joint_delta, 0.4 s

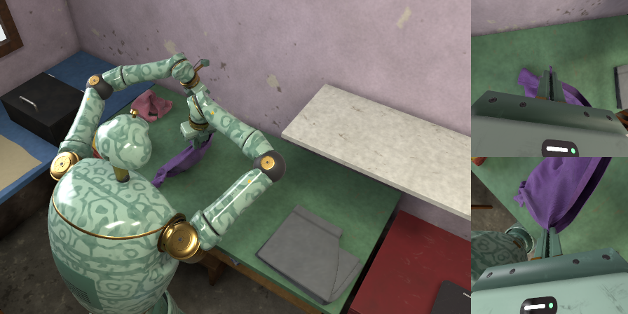R joints 133 24 -84 105 -97 104 -11, 442 -17 264, 6 21 -97, 89 -45 -4, 4. L joints 130 27 -95 79 -104 86 5, 655 91 264, 40 -27 -88, -42 -90 9, 4. Torso joints 193. Base. Camera -346 -727 1296, 57 40 -72, 57 -82 0

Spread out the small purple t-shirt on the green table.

R551526525443531543356502 L565537511504505559545501 B500500500
